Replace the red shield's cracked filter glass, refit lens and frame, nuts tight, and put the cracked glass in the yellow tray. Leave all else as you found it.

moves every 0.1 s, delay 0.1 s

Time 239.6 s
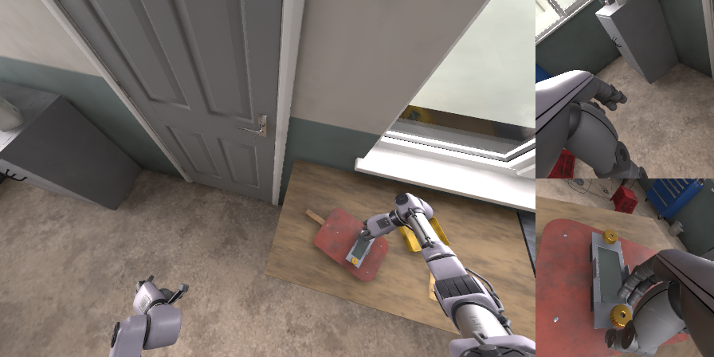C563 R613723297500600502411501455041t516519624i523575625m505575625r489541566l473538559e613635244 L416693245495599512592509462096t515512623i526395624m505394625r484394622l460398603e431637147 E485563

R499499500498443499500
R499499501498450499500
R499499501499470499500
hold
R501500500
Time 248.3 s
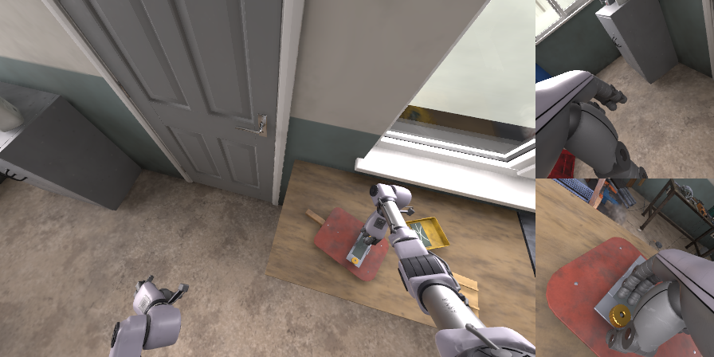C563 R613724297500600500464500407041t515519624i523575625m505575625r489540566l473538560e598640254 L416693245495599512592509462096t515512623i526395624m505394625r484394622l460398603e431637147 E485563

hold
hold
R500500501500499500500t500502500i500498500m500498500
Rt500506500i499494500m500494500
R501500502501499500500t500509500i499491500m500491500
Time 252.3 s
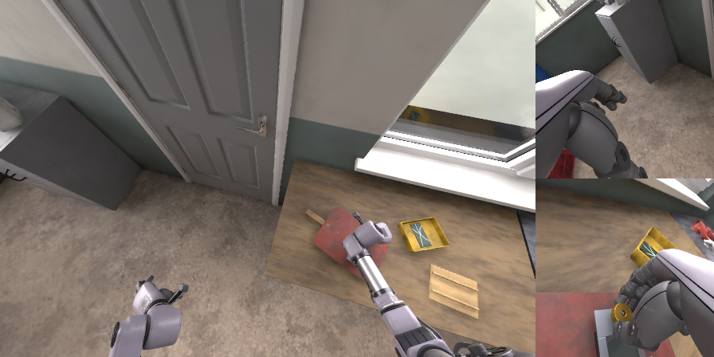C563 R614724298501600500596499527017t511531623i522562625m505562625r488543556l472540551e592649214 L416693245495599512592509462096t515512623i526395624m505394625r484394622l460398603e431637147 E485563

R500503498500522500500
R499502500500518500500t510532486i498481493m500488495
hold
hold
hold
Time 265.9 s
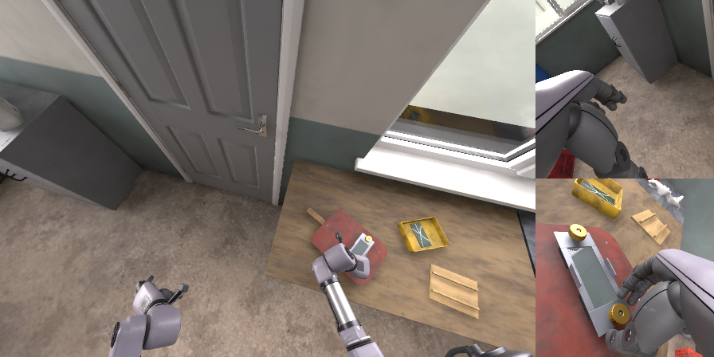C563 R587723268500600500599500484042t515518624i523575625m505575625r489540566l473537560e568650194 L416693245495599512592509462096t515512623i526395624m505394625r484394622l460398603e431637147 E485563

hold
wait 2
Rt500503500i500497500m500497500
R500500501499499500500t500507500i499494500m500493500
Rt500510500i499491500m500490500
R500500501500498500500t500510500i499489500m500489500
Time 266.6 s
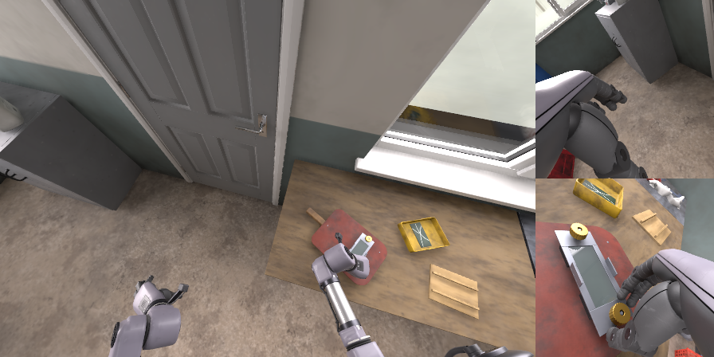C563 R587724268500600500599500485033t515522624i523571625m505570625r489540566l473537560e568650195 L416693245495599512592509462096t515512623i526395624m505394625r484394622l460398603e431637147 E485563

Rt500509500i499489500
R500500499500499500500t500508500i500495500m500495500
R500500499500499500500t500504499i500498499m500497498l500500499
Rt502518494i499492497m500491496r500500497l500500498
R500502499500499500500t503529487i499485494m500485492l500500497
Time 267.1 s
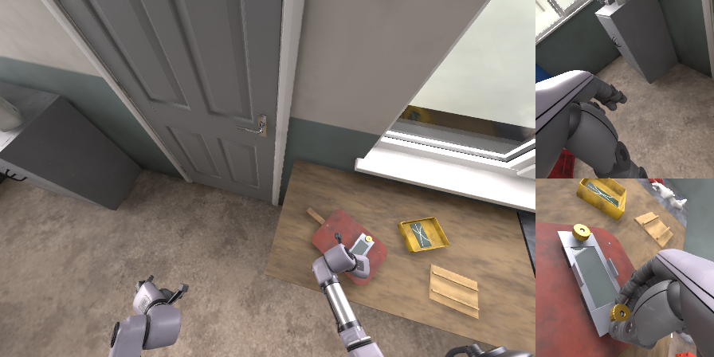C563 R587723268500600500599500487020t515529625i522564626m505563626r489540566l473537559e568650194 L416693245495599512592509462096t515512623i526395624m505394625r484394622l460398603e431637147 E485563

R500502500t504532486i499483494m500484492r500500497
R500503500500502500500t504533486i498482493m500482492r500500497l500500498
R500503500500505500500r500500497l500500498
R500503499500511500500l500500498
R500503499500516500500r500500497l500500498
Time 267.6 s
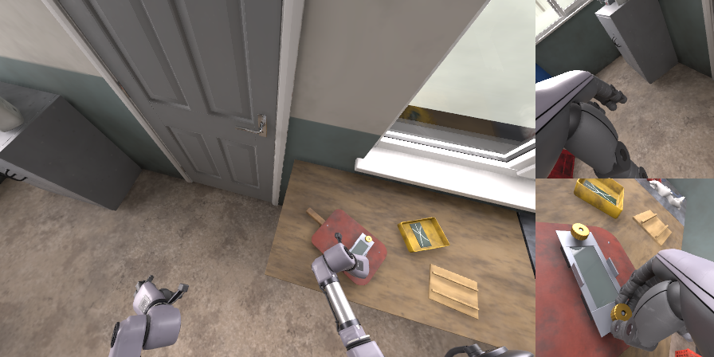C563 R587724268500600500599500483017t513530624i522562625m505562625r489540561l473537556e568650195 L416693245495599512592509462096t515512623i526395624m505394625r484394622l460398603e431637147 E485563

R500503499499513500500
Rt508533485i499484494r500501497l500501498
hold
Rt511533486r500501498l500501498
Rt508526490i499488496m500486494
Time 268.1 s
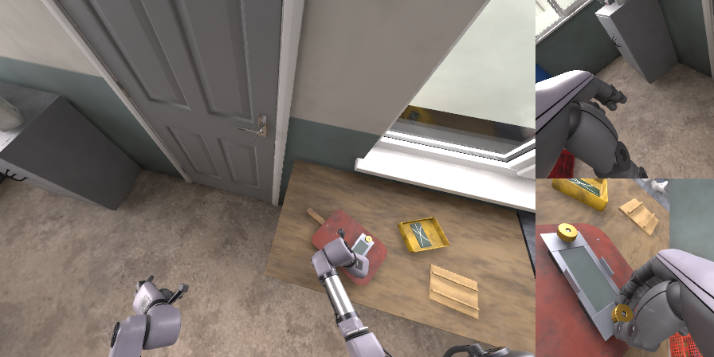C563 R588724269501600500595499470017t511530623i522561625m505563625r488541557l473538553e568651199 L416693245495599512592509462096t515512623i526395624m505394625r484394622l460398603e431637147 E485563

R499502498t502509498i500496499m500495498r500500501l500499500
R499501498500502501500t496500500i500501500m500501500l500499501
R499500498500501501500t496500500
R499499498t497500499i500501500m500501500
Rt498500499i500501500
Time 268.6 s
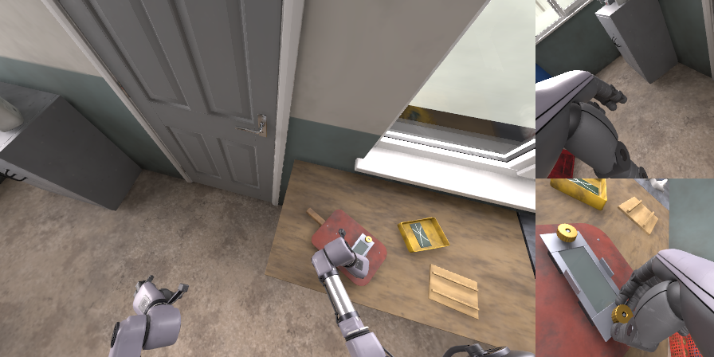C563 R588724268500600500595500469021t512527624i522563625m505564625r488541558l473538553e568651199 L416693245495599512592509462096t515512623i526395624m505394625r484394622l460398603e431637147 E485563

R500499499t499498499i500503500m500503500
R500496500500501500500t501494500i501508500m500507500r500499502l500500502
R500493500t503491500i501512500m500509500r500499505l500500504
R500488501t504493501i501509501m500508500r500499506l500500504
R500482500501500499500r500500505l500500504
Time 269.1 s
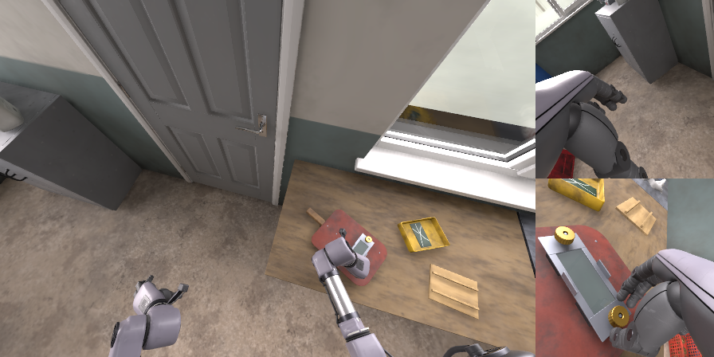C563 R587722268500600499595500468037t512520624i523573625m505572625r489540561l473537556e568651198 L416693245495599512592509462096t515512623i526395624m505394625r484394622l460398603e431637147 E485563

R500467500503500498500r500500503
R499453499505500498500t501500500r500500502l500500502
R500446499506500497500
R500447499506500496500
R499455499505500497500
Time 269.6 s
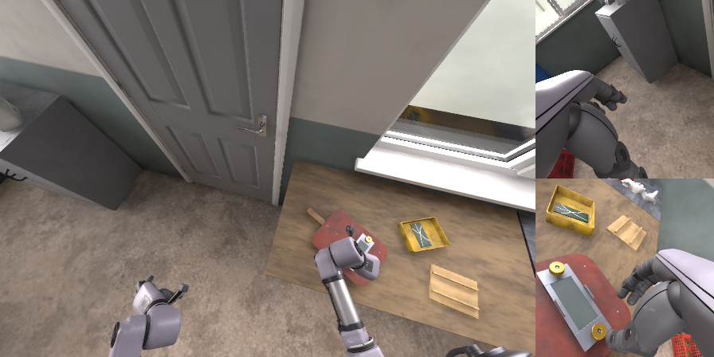C563 R588700268504600507595499468042t515518624i523575626m505575625r489540566l473537559e567649192 L416693245495599512592509462096t515512623i526395624m505394625r484394622l460398603e431637147 E485563

R499466500504500498500
R500482500
R501493500501500499500
hold
hold
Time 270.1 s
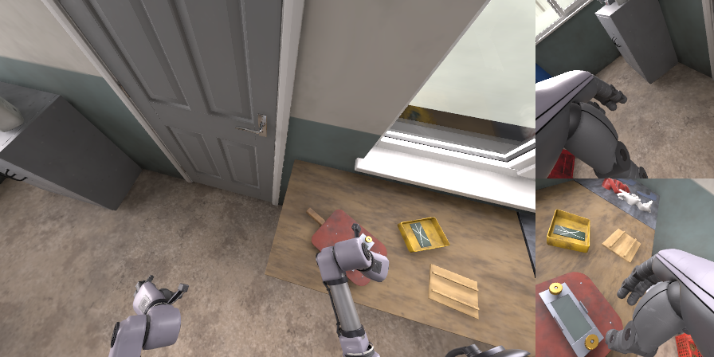C563 R587688268506599512595498468042t515518624i523575626m505575625r489540566l473538559e564648189 L416693245495599512592509462096t515512623i526395624m505394625r484394622l460398603e431637147 E485563

hold
hold
hold
hold
hold
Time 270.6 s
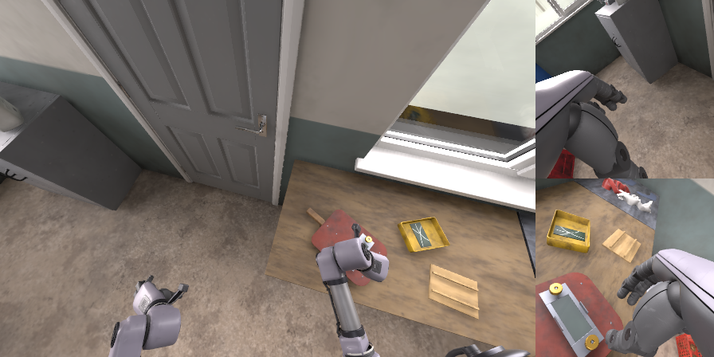C563 R587688268506599512595498468042t515518624i523575626m505575625r489540566l473538559e564648189 L416693245495599512592509462096t515512623i526395624m505394625r484394622l460398603e431637147 E485563

hold
hold
hold
hold
hold
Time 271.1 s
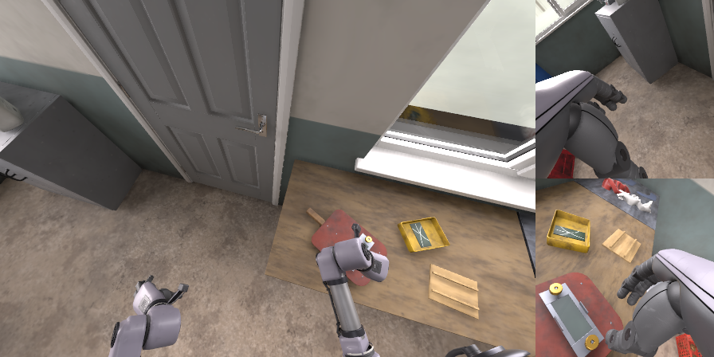C563 R587688268506599512595498468042t515518624i523575626m505575625r489540566l473538559e564648189 L416693245495599512592509462096t515512623i526395624m505394625r484394622l460398603e431637147 E485563

done
